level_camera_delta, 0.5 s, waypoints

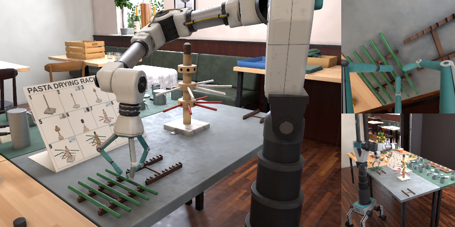R -132 451 795, -8 99 -9, 98 6 -19, 25, tips 0 -19 167, 16 9 168, -17 10 168. Base. Camera 470, 0 29 96, 100 1 0

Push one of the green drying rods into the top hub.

R501518499500500500501t500501500i498499500m501499500 B500500500
